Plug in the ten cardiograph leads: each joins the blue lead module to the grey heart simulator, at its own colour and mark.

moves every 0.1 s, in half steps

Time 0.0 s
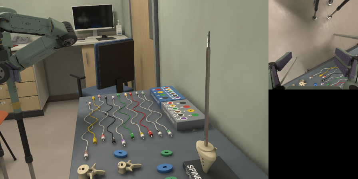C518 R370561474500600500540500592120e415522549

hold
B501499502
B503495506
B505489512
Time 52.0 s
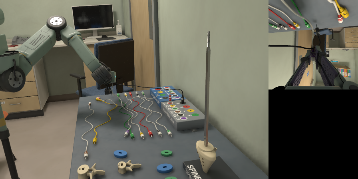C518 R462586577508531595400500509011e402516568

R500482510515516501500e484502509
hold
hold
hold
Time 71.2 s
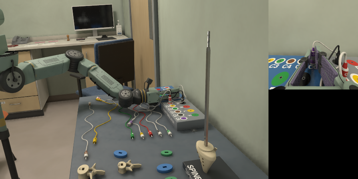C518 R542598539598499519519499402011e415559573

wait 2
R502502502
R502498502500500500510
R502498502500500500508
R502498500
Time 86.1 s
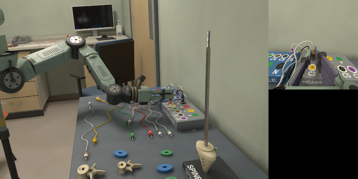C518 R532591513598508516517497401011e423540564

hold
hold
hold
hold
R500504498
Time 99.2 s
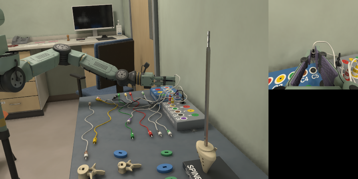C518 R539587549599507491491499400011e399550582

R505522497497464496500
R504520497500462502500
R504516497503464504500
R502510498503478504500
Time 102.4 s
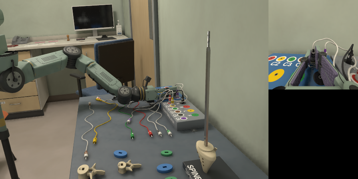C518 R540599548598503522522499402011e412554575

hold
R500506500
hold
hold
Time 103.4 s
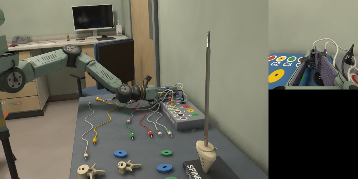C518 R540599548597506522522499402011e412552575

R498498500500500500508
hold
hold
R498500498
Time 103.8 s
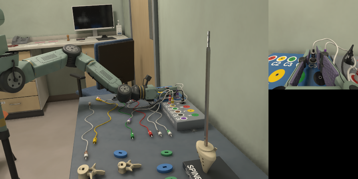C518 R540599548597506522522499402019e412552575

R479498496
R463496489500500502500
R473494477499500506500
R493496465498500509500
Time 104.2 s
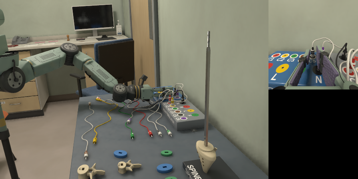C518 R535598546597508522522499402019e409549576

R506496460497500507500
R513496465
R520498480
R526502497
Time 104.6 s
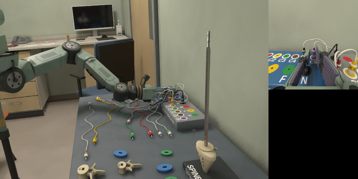C518 R537597539597511521522498402019e414548573

R525504505
R524502505
R513500502
hold
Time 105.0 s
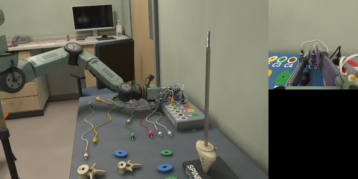C518 R542598539597511521522498402019e416549572

hold
R500500502500500500481
hold
hold
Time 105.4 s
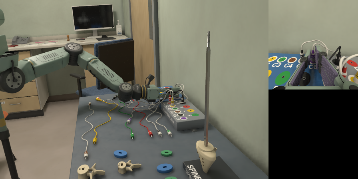C518 R542598539597511521522498402012e416549572

hold
hold
hold
hold
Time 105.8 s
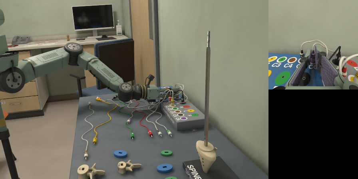C518 R542598539597511521521498402011e416549572

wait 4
R500504500
R500508500
R500512500e504498497
R500516500
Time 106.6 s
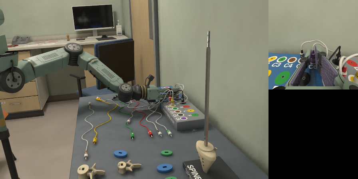C518 R542598539597510521522498402011e416550571

R500520500
R500524500
R500528502
R500530502
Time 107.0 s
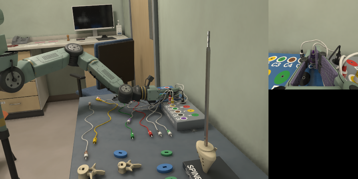C518 R542598539597509521521498402011e417551571

hold
R502506502500500502500
R502506500499500504500
hold
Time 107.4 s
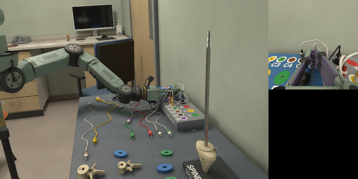C518 R542598539597509521521498402011e416550571

R500506500
hold
hold
R500502500499500504500
R500498500
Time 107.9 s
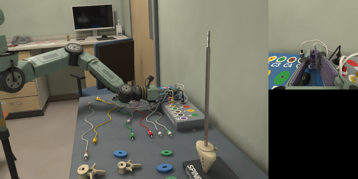C518 R542598539597510521521498402011e416550571

R498498500
hold
hold
hold
R500500500500500502510
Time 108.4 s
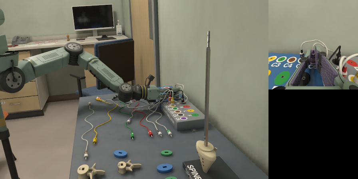C518 R542598539597511521521498402011e416549571

R500500500500500502508
hold
R500500500
R498500500
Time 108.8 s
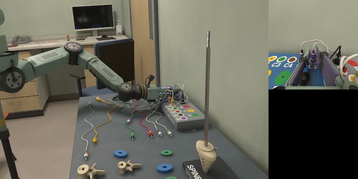C518 R542598540597512521521498402019e416549571

R485496497
R474494493498498500500
R476486495489490506500
R489480496480482510500
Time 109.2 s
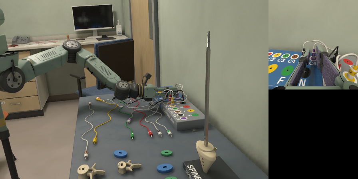C518 R538596539596516525526493404019e414546572

R495478495474480513500
R495478495473480516500
R493478493473478516500
R493478493472478514500
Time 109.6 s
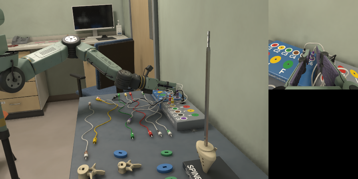C518 R536591537588532534542478412019e416540569

R493480493472478514500
R493478493473478516500
R492478491473478516500
R490478490473480516500e509476484
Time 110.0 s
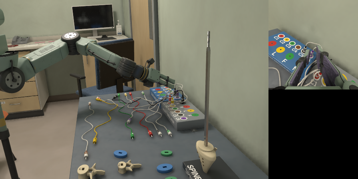C518 R534586536577550539559466426019e418535566

R489476488473480516500
R487476484473480516500
R484478479473480516500
R480476473473480518500
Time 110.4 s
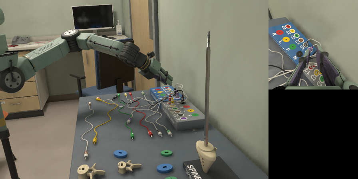C518 R531581532564566538573461444019e420531563

R475476464473480518500e518508486
R470478453473480518500e522516485
R465486440473482520500e526510478
R463490426475482519500
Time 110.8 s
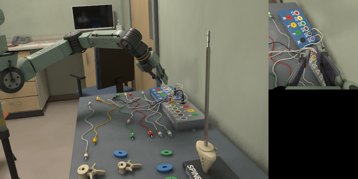C518 R524577520549582531585462463019e424533560

R459498416476482521500
R460508412476480521500
R464516411475480519500e535510460
R468522411475480519500e533512461
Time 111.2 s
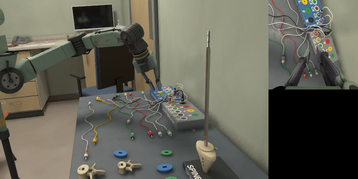C518 R515579501532593520594471483019e431534552

R469530408476478521500e531508459
R472536410476478521500e531512459
R471546408476478521500e533528461
R475554415477478519500e530540467
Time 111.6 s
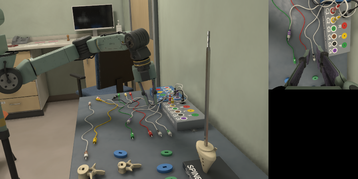C518 R509587481515599507599485503019e438538543

R479560427477480519500e526546475
R485562444481482518500e519550482
R491558465484486513500e514544489
R496546482487490509500e504532501
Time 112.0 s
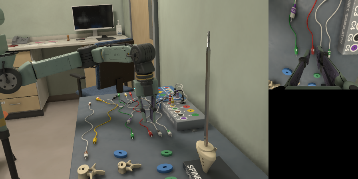C518 R506600470503600495599498517019e442548539

R499526494491494506500
hold
hold
hold
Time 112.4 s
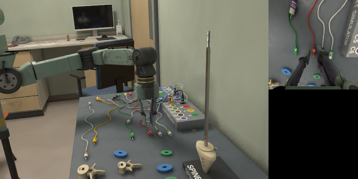C518 R506602470501600492598500518019e443550539

R502520500502500500500
R502540500502498500500
R502542500
R502528500
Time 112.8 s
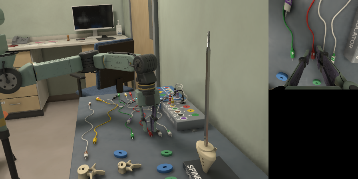C518 R507609470501600493598500519019e443554539

R500518500
R500512500
R500506500
hold
R500502500500500500481
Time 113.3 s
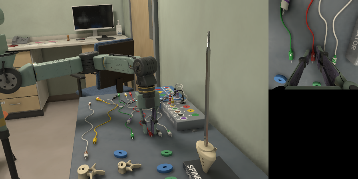C518 R507611470502600493598500519019e443555539

hold
hold
hold
hold
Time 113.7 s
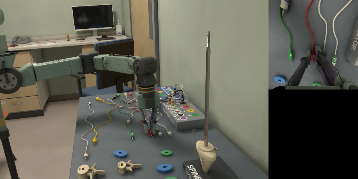C518 R507611470502600493598500519011e443555539

hold
hold
hold
hold
hold
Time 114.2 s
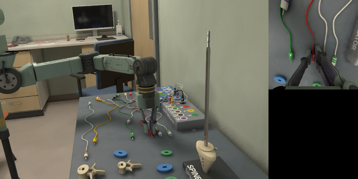C518 R507611470502600493598500519011e443555539

R500480502507506495500
R501454504514512489500e499458494
R506430509520516486500e496438491
R514420518521518484500
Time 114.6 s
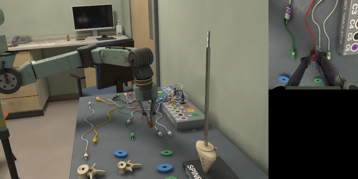C518 R507600471510599504599490510011e443547538

R524418528521520484500
R534418538523522483500
R544428546525520481500e489448494
R551440551525520481500e487452496
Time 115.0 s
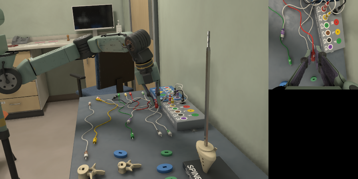C518 R516584480525595518597476491011e441536537

R558456556525520481500
R560470557525518481500
R560482555527518480500
R557492550527518482500
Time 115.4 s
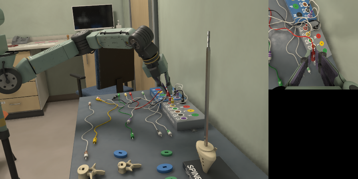C518 R528578492541586531590467472011e439531537

R552500545529518482500e496494503
R547506540529518482500e496494503
R539510531527516482500e497498505
R534514526527516482500e499502504
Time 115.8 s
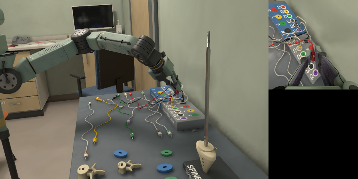C518 R538579500555572542581464454011e439530537

R529518523529516484500e499502504
R524518520529516484500
R519516515527518484500e502516510
R517516513527518484500e500526518
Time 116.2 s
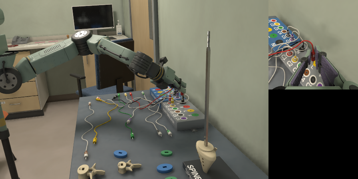C518 R543582504569555548570467437011e439532538

R515516511527518484500e499524516
R512514510528518486500e498510511
R508514509530518486500e497504507
R507514507528518486500e497502507
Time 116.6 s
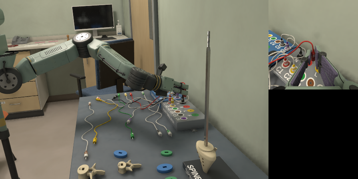C518 R546586506580536547557476422011e439535541

R505514505528520486500e496502509
R505512505526518487500
R503514505526520487500
R503514504528520486500
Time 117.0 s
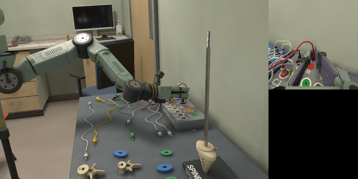C518 R547589507590518540543488410011e438536542

R503514504528520486500e497520515
R502512502526518487500e496532521
R500508502517512493500e497524517
R500502500505504497500
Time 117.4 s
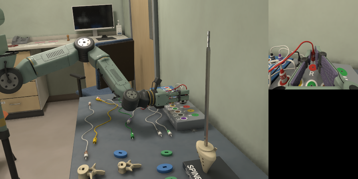C518 R547591508595506532532499405011e437541546

hold
hold
hold
R500502502
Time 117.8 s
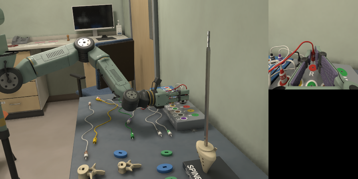C518 R547591508594506532532499405011e437541546

R500506502
R500510500
R498510500
R498510500
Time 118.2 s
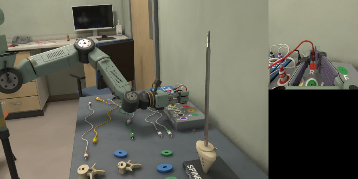C518 R547593508594506532532499405011e438542546

R500512500
R502512500
R500510500
R500510500
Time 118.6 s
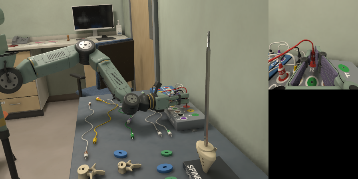C518 R547595508594506532532499405011e438544546

R500512500
R500512498
R498514500
R500516500
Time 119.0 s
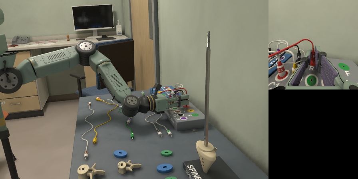C518 R547597508595505532532499405011e439546546

R500520500
R500518500
R500522500
R500526500
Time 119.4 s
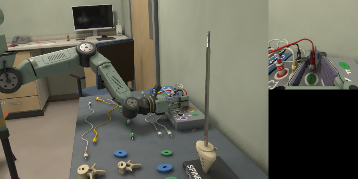C518 R547598508594504533533499405011e439547545

R500530500
R500528500
R500530500
hold
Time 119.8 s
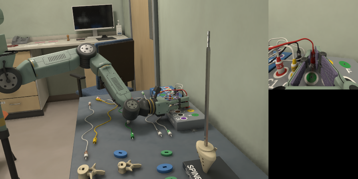C518 R547599508595502533533499405011e439549545

R502506500500500500500
hold
hold
hold
hold
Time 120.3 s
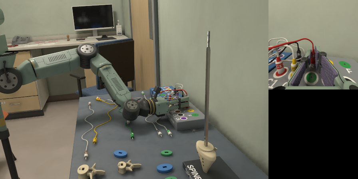C518 R547599508594502533533498406011e439549545

hold
R502504500
R502500500
R502496500
R502494500
hold
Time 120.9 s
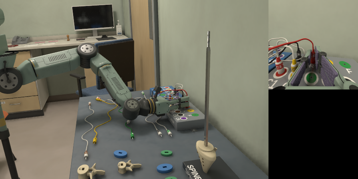C518 R547599508594503533533499406011e439548545

hold
R502496500
R502496500500500498510
R502498500500500498508
hold
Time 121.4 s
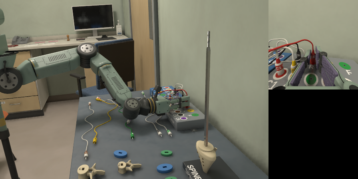C518 R548598508594503533533498406016e439548545

R500504500
R498502500
R485500495
R472494491
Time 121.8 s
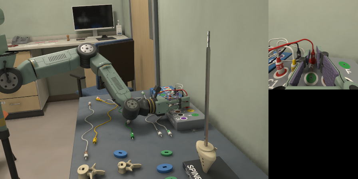C518 R546598507595503533533498405019e439548546

R474476491493498504500
R480458492485494509500
R477444488480490512500
R468438482474488513500e483452507
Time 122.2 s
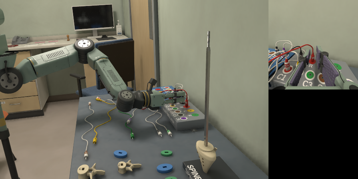C518 R541590505593511536537491407019e436542548

R456442484471486516500e481452508
R449450488471486518500
R439464502471486520500
R430476516474486524500e465492542
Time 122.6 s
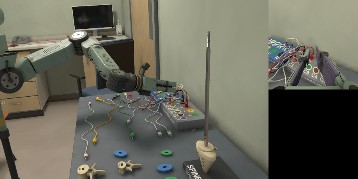C518 R529579503586531540548477415019e431533552

R424490536476486525500e458514557
R422500550476486525500
R421506565477486527500
R424512570477486527500
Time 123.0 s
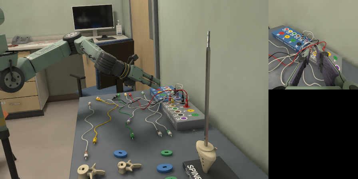C518 R512578513574554540560474424019e420534565

R429516575477486527500
R432518579477486527500
R435520582476484525500e424512550
R439520582476482525500
